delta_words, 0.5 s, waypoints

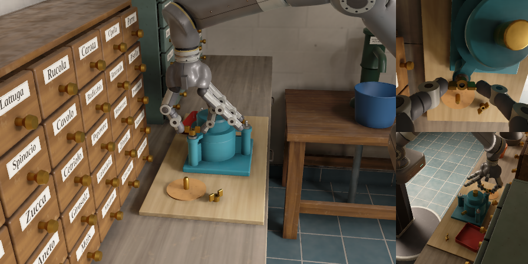R -26 469 1028, 4 100 0, 99 -4 -14, 40, tips 0 -33 176, 30 121 160, 0 31 178, -30 125 157. Camera 1453, -1 43 90, 100 2 0

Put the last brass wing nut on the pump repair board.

R right 3 up 28 near 3 close 19t500517495i500488509m500475491r500487511
